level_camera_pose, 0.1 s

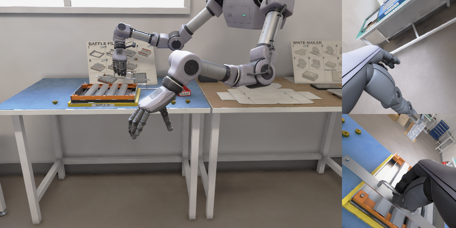R -262 329 1555, 0 100 0, 15 0 -99, 0, tips 16 43 123, 21 55 125, 5 51 124, -11 50 121, -29 52 107. L -57 339 789, 0 100 0, 95 0 31, 96, tips 15 12 123, 26 -105 124, 5 -106 125, -16 -106 122, -40 -102 103. Base. Camera 1225, 0 34 94, 100 -1 0
R434582639500600500515500401000t500500500i500500500m500500500r500500500l500500500 L486585447500600500595500531096t500500500i500500500m500500500r500500500l500500500 B500500500

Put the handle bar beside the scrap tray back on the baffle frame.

R435582639t501509496i499493497m500499499r500499500 B542486501
